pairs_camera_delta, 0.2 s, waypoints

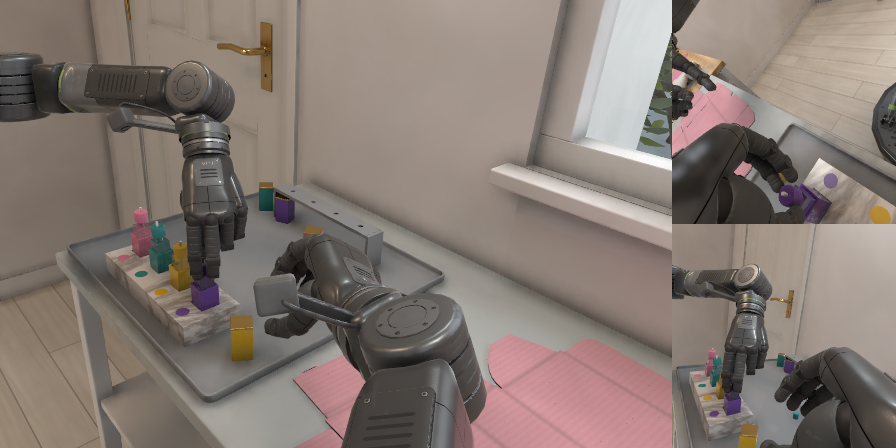R -55 75 550, -58 40 71, 13 -82 56, 36, tips 15 21 124, 21 72 125, 4 72 125, -12 73 122, -28 75 109. L -173 51 724, -6 89 45, -29 -44 85, 20, tips 15 -30 124, 24 -65 125, 6 -64 124, -10 -43 56, -22 -41 51. Base. Camera 472, 5 -90 -44

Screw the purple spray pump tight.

R: position x=-1 y=+0 z=+0 grip=+1 thumb thumb_x=+0 thumb_y=+0 thumb_z=+0 index index_x=+0 index_y=+0 index_z=+0 middle middle_x=+0 middle_y=+0 middle_z=+0 ring ring_x=+0 ring_y=+0 ring_z=+0 little little_x=+0 little_y=+0 little_z=+0 | L: position x=+0 y=+0 z=-1 rotation rx=+1.3 ry=-23.7 rz=-11.9 grip=+1 thumb thumb_x=+0 thumb_y=+1 thumb_z=+0 index index_x=+0 index_y=+0 index_z=+0 ring ring_x=+0 ring_y=+1 ring_z=+3 little little_x=+0 little_y=+2 little_z=+2 | base forward=+0 left=+0 turn_left=+0.0
